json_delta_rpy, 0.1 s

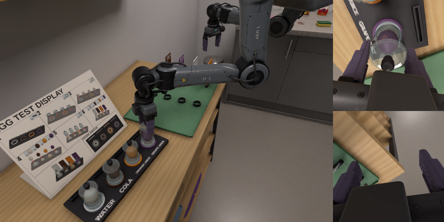R 523 -148 152, 0 0 -100, 0 -100 0, 94. L 189 529 115, 1 6 -100, 99 -10 0, 57. Base. Camera -367 797 680, 65 -43 -63, -58 -81 -4

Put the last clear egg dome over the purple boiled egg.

{"left": {"position": {"x": -0.3, "y": -0.3, "z": -1.6}, "grip": 0.54}}
